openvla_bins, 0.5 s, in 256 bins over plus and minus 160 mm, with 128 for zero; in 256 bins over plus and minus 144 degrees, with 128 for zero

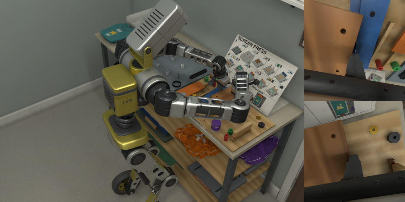R 480 23 1731, 22 64 73, 56 53 -64, 0. L 387 -66 1838, 20 62 76, -58 -55 60, 0. Base. Camera 2051, -1 -75 -66

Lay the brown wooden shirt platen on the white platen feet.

128 128 129 128 128 128 0 128 128 128 128 128 128 0 128 128 128
